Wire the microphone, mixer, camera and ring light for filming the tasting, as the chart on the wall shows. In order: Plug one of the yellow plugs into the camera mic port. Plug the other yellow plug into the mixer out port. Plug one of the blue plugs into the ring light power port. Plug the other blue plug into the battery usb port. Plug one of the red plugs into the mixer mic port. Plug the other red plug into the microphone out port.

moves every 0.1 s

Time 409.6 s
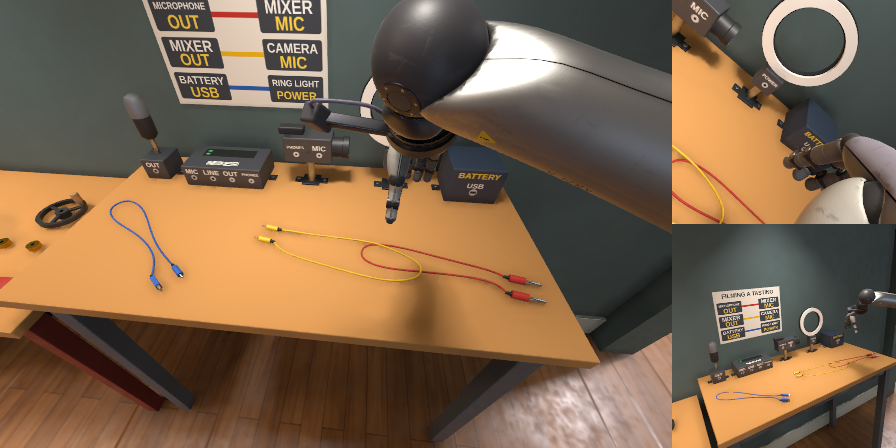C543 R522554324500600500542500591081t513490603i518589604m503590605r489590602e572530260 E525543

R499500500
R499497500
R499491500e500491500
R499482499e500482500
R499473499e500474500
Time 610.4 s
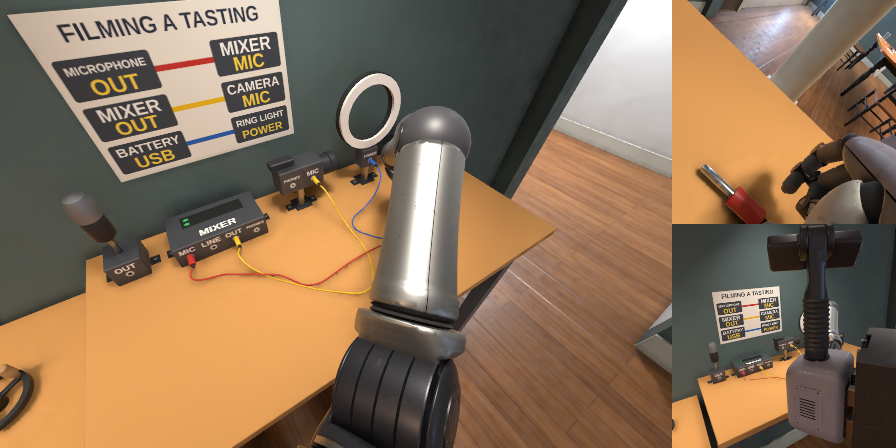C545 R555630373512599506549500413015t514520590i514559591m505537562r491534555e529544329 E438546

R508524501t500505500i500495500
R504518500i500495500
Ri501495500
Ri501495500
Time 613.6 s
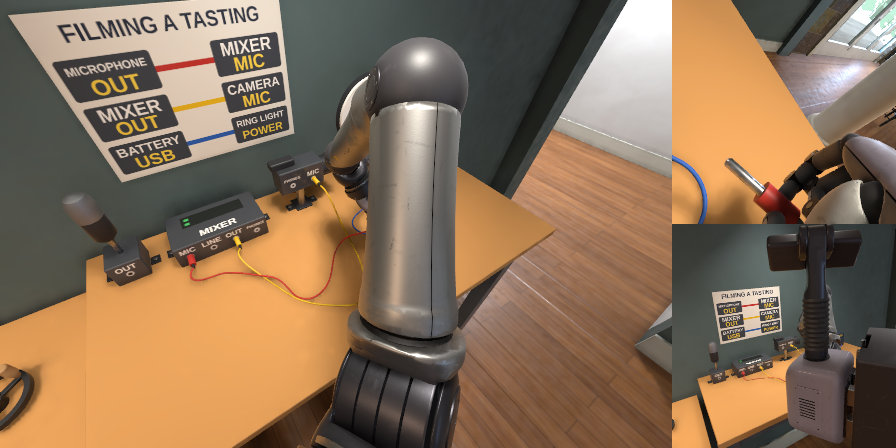C545 R523618363503599515584505445002t514528590i515548591m506537553r491536547e517523316 E438546

R423497473503466503500e471483479
R423497473502466503500e472486480
R424497474502466503500e473489482
R424497474502466504500e473491483
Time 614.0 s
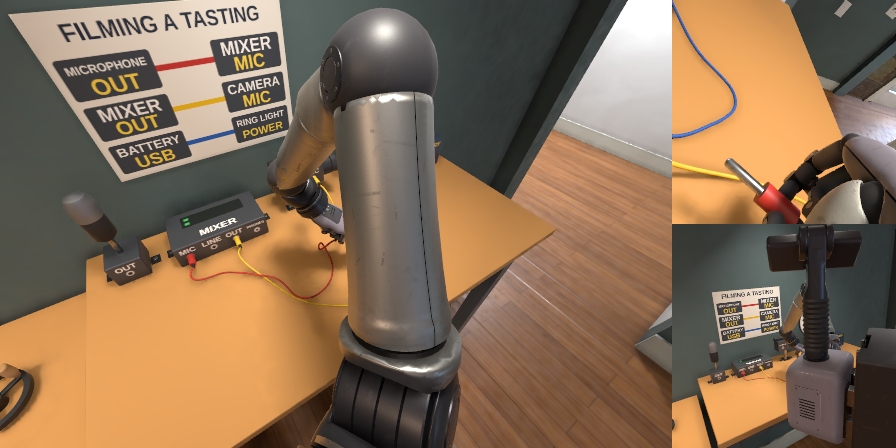C545 R498617355494598517598509481002t514528590i515548591m506537553r491536547e507518309 E438546

R424497475502466504500
R424497474502465504500
R424496475502465503500
R424496474503466503500
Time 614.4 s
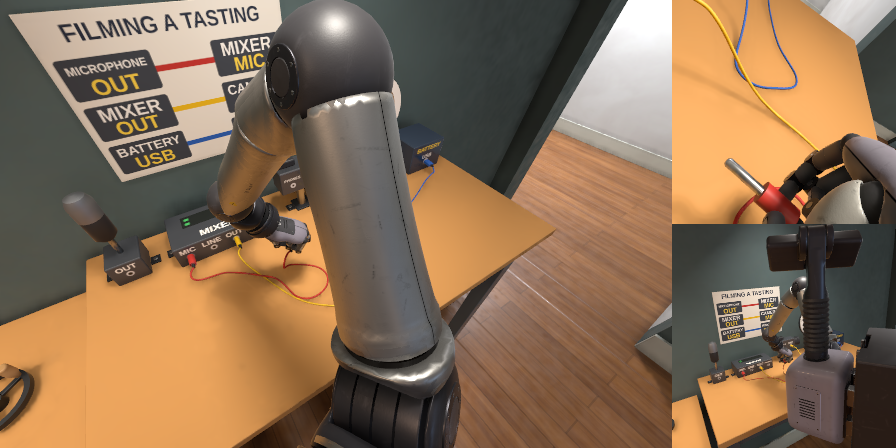C545 R473616347484598515597513521002t514528590i515548591m506537553r491536547e498517304 E438546

R424496475503466504500
R425497475502466504500e472503486
R434497478502470503500
R446498481502476503500
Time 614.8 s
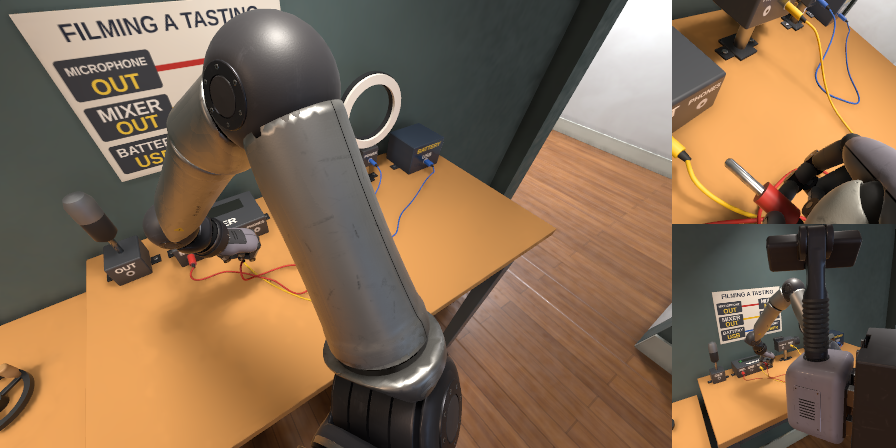C545 R448615339476597510582514555002t514528590i515548591m506537553r491536547e489517300 E438546

R460498487501482502500
R472498490501487502500
R484498494
hold
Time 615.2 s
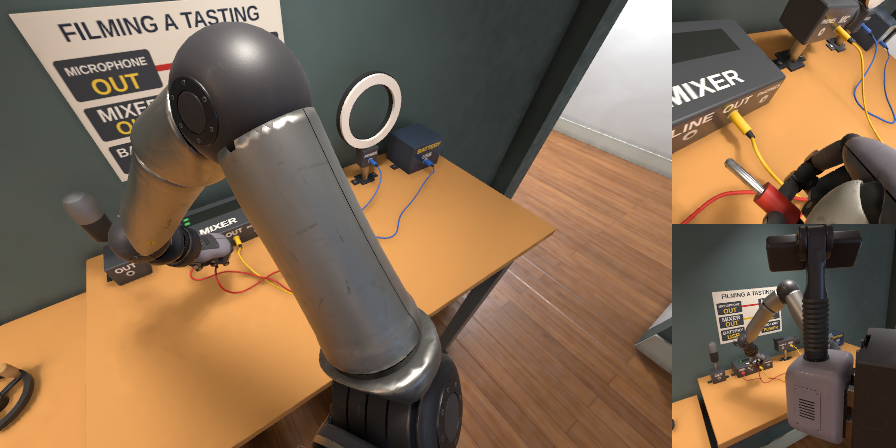C545 R437615335473596507571515569002t514528590i515548591m506537553r491536547e485518298 E438546

R497499498
hold
hold
hold
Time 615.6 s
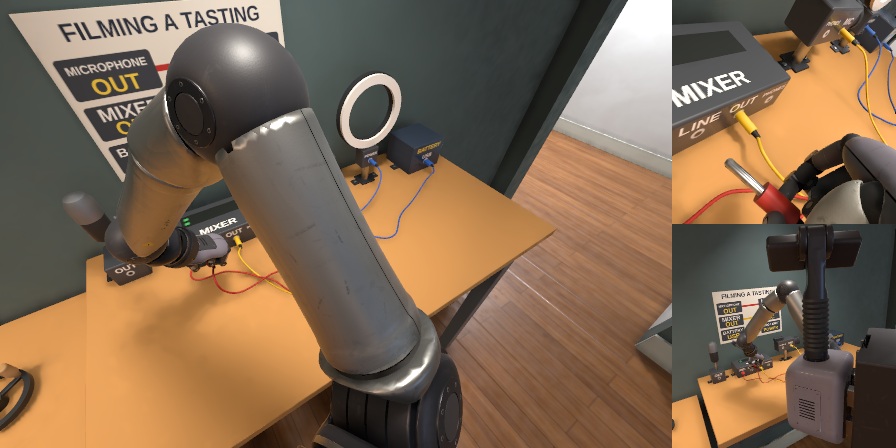C545 R436615335472596507570515569002t514528590i515548591m506537553r491536547e484519298 E438546

B502503500
B507512500
B513524500
B519536500
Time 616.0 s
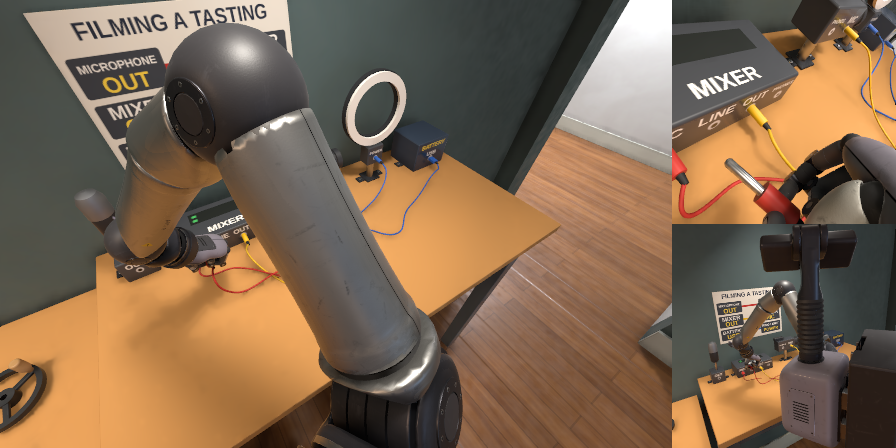C546 R436615334472596507570516569002t514528590i515548591m506537553r491536547e485518298 E438546

B525545500
B528550500
B529551499
B528550499
